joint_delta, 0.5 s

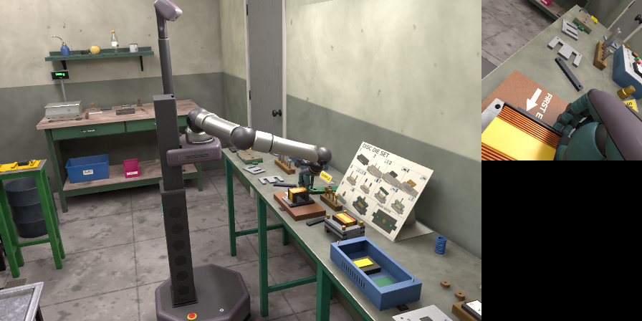R joints 67 93 72 59 -48 86 -106, 494 -263 902, -8 0 -100, -3 100 0, 15, tips 15 29 124, 21 59 126, 4 60 125, -13 60 122, -28 56 109. Torso joints 813. Base. Camera -168 -1754 1625, 22 92 -33, 97 -25 -4

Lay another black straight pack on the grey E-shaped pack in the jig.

R488502504481500508479518t500490500i500514501m500510500r500509500l499513500
